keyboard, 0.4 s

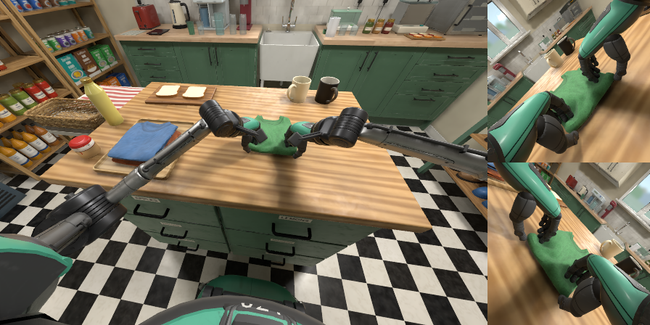R 157 387 389, -4 99 13, -28 -14 95, 33, tips 15 23 124, 21 71 125, 4 71 125, -12 71 122, -27 74 109. L 21 384 409, 9 99 12, -53 15 -84, 26, tips 15 -26 124, 21 -67 125, 4 -67 125, -13 -67 122, -28 -70 110. Base. Head 9 43. Camera 1307, -1 76 65, 100 2 0

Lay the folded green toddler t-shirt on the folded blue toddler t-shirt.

R> d1 f1 s2 x13 thumb 0 5 0 index 0 -5 0 middle 0 -5 0 ring 0 -7 0 little 0 -7 0 L> s1 x12 thumb 0 -3 0 index 0 7 0 middle 0 6 0 ring 0 8 0 little 0 9 0
